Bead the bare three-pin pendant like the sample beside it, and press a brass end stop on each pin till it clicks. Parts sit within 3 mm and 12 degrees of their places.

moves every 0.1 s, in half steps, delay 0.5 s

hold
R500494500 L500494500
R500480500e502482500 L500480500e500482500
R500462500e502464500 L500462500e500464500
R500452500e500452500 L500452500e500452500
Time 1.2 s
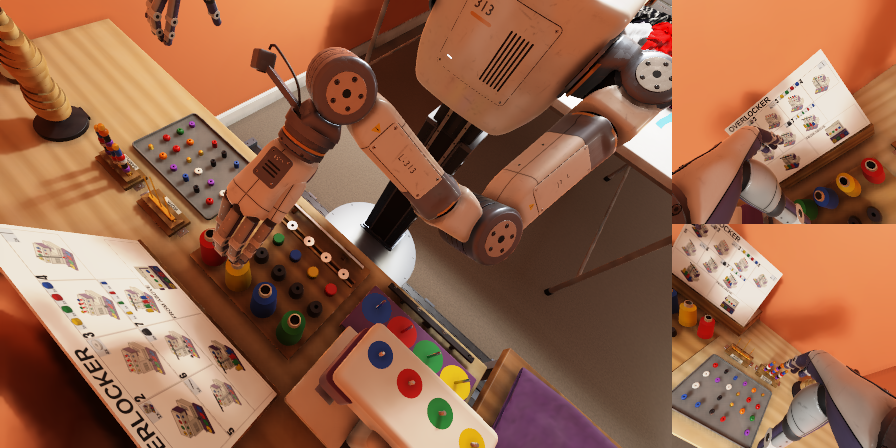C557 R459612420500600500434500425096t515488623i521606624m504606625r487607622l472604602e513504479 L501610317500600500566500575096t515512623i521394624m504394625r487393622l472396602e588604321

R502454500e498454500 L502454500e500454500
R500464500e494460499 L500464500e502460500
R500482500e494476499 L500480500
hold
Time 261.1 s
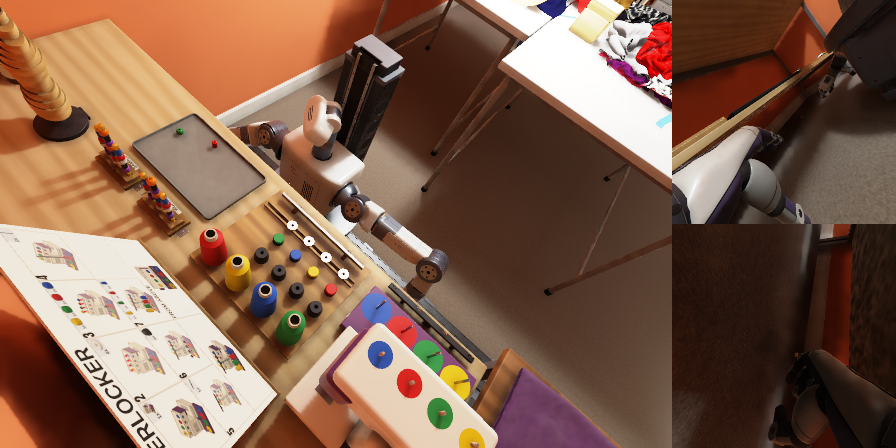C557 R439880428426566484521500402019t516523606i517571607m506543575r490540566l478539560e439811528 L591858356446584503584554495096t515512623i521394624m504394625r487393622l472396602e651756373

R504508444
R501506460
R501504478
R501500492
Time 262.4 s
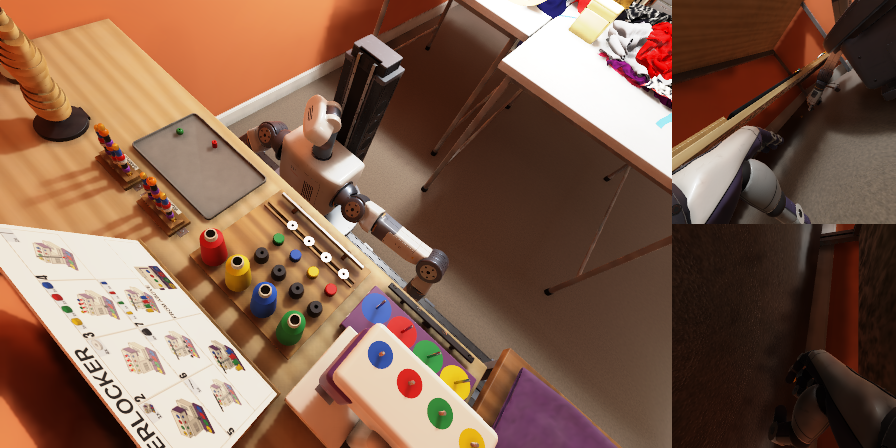C557 R440884403426566484521500402019t516523606i517571607m506543575r490540566l478539560e442821505 L591858356446584503584554495096t515512623i521394624m504394625r487393622l472396602e651756373

Re564538521
Re568536517
Re571534514
Re571530510
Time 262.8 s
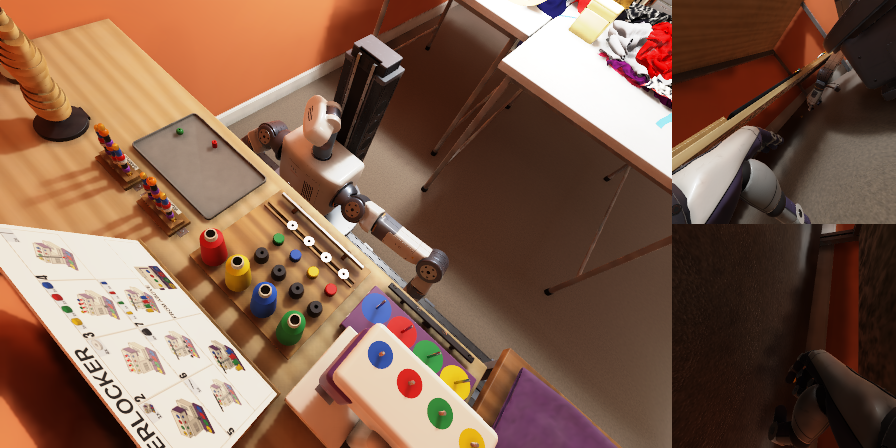C557 R440884402426566484521500402019t516523606i517571607m506543575r490540566l478539560e448826509 L591858356446584503584554495096t515512623i521394624m504394625r487393622l472396602e651756373

hold
Re524510501
hold
hold
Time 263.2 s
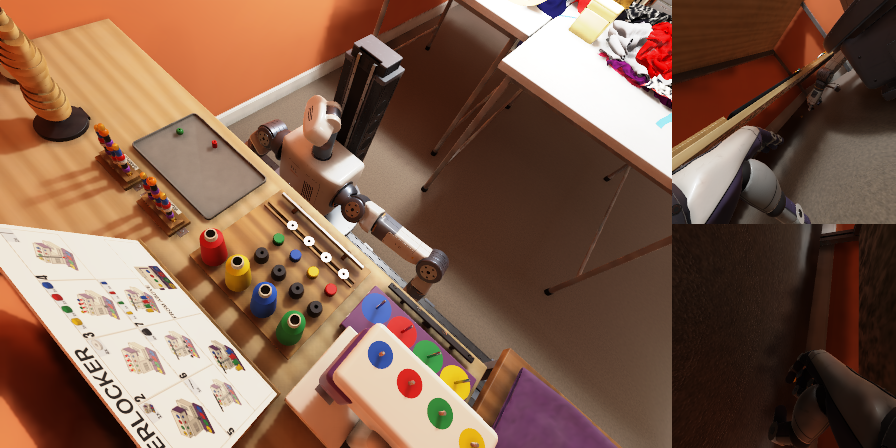C557 R440884402426566484521500402019t516523606i517571607m506543575r490540566l478539560e460833513 L591858356446584503584554495096t515512623i521394624m504394625r487393622l472396602e651756373

hold
R495502489
R491502477
R485502464
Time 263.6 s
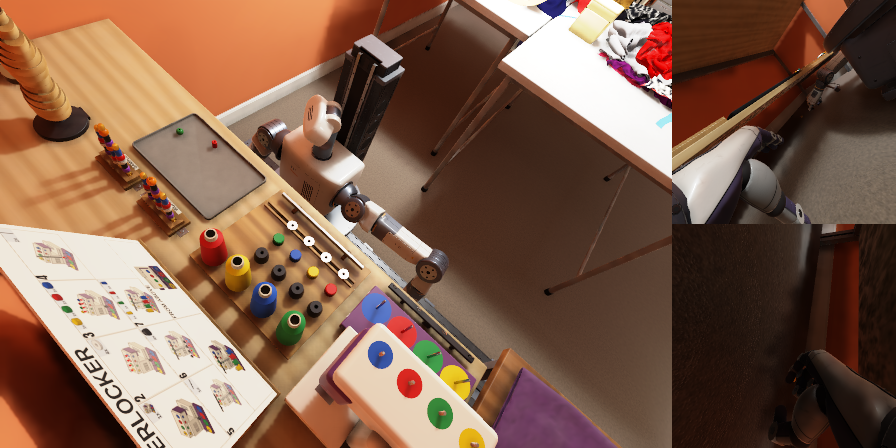C557 R440884402426565484521500402019t516523606i517571607m506543575r490540566l478539560e469837514 L591858356446584503584554495096t515512623i521394624m504394625r487393622l472396602e651756373

R482502457
R480502455
R480502455
R480502455
R480502457
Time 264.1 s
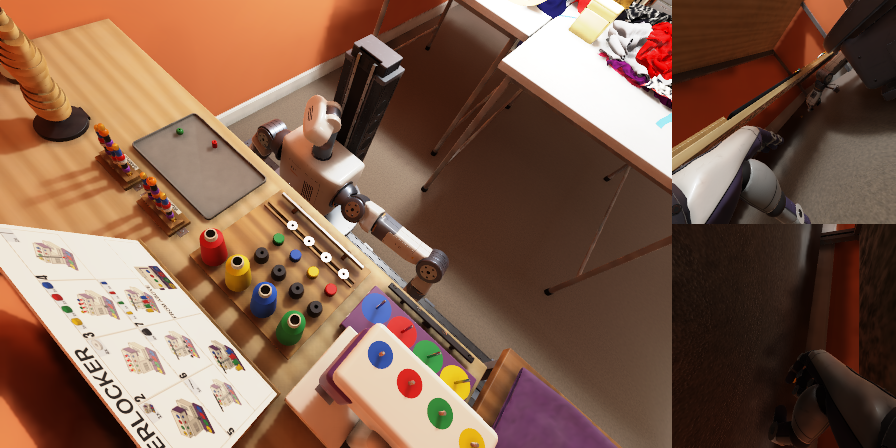C557 R439884401426565484521500402019t516523606i517571607m506543575r490540566l478539560e470838512 L591858356446584503584554495096t515512623i521394624m504394625r487393622l472396602e651756373

R480502455
R480502455
R483502459500500500500
R486502470
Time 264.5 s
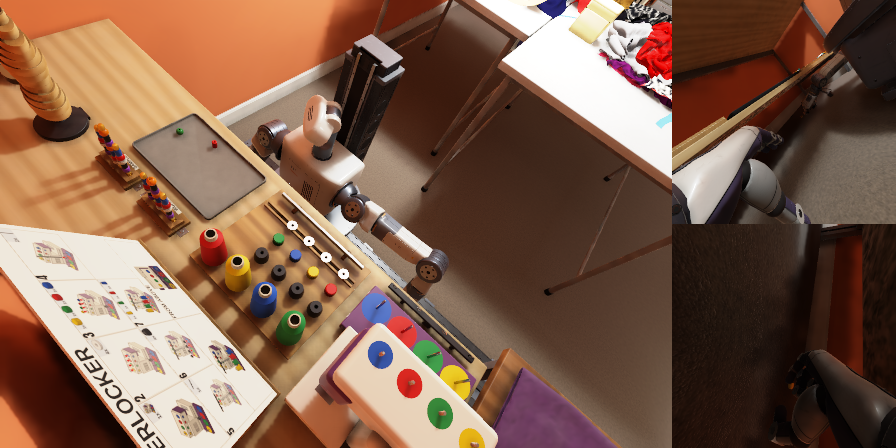C557 R436885393426565485521500402019t516523606i517571607m506543575r490540566l478539560e468838504 L591858356446584503584554495096t515512623i521394624m504394625r487393622l472396602e651756373

R492500483
R497500494
hold
hold
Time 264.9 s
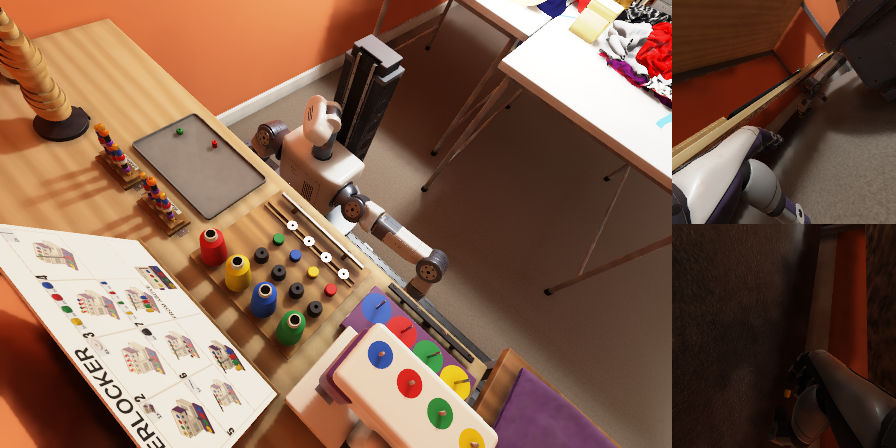C557 R431885383426565485521500402019t516523606i517571607m506543575r490540566l478539560e467837494 L591858356446584503584554495096t515512623i521394624m504394625r487393622l472396602e651756373

hold
R492500497500498500500t500501500i500499500r500500499
R485502492500496500500t501504500i501496499m500500498r500500498l500500499
R477502489500494500500t500501500i500499500m500500499r500500499l501500500
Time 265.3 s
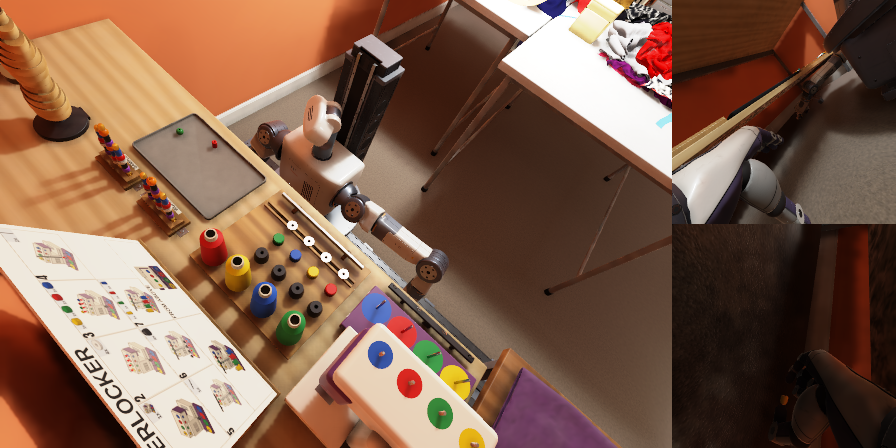C557 R429885379426565485521500402019t516523606i517571607m506543575r490540566l478539560e466836490 L591858356446584503584554495096t515512623i521394624m504394625r487393622l472396602e651756373

R475504489500492500500t501504499i501496499m500500498r500500499l501500499
R473504488500492500500t501500500i500499500m500500501r500500501l500499500
R471502488500494500500t500503499i500496499m500500499r500500499l500500499
R475502491t500499501i499502501m500500501r500500501l500500501
R476500495
